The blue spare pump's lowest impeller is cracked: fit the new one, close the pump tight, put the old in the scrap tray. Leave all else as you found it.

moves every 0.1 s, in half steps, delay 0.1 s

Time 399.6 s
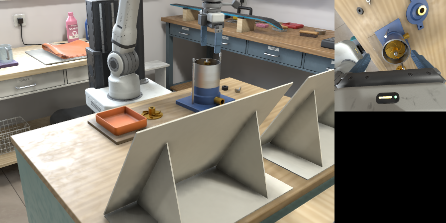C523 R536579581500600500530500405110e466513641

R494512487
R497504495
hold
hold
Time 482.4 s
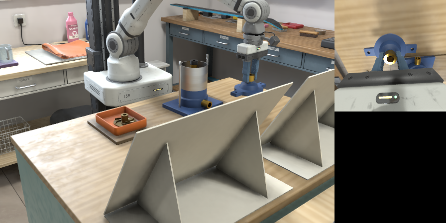C523 R568596559500600500423500436031e497511617

R434408511
R425418514500498500500
R416424515
R411436518500498500500
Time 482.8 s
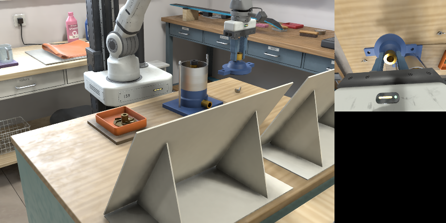C523 R556581561500600500424500435031e488504622

R407444518
R399454517500498500500
R399466517500498500500
R418484514
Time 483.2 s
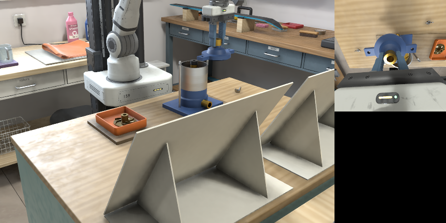C523 R538570564500600500425500434031e474496630

R443498511
R471504505
R486500502
R495496503
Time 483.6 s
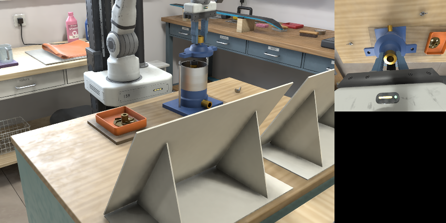C523 R525569566500600500425500434031e466493636

hold
R498496501
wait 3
R499496503
R495498504
